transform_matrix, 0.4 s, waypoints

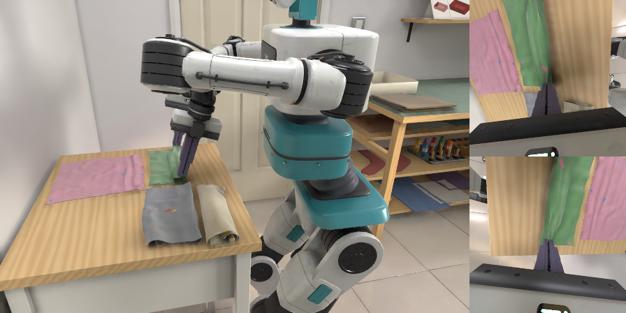R 400 -250 836, 27 4 -96, 95 14 27, 2. L 368 -27 835, 31 5 -95, -94 -14 -31, 2. Base. Camera 292 841 1270, -7 -91 -41, -100 8 0
right matrix: -0.146 0.953 0.265 0.400 0.989 0.140 0.043 -0.250 0.004 0.269 -0.963 0.836; gripper: 0.002
left matrix: 0.145 -0.940 0.308 0.368 -0.989 -0.138 0.045 -0.027 0.000 -0.311 -0.950 0.835; gripper: 0.002
base: 0.000 0.000 0.000

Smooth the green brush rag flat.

right matrix: -0.146 0.946 0.290 0.386 0.989 0.139 0.045 -0.253 0.003 0.293 -0.956 0.819; gripper: 0.000
left matrix: 0.144 -0.930 0.338 0.353 -0.990 -0.137 0.046 -0.029 0.004 -0.341 -0.940 0.819; gripper: 0.000
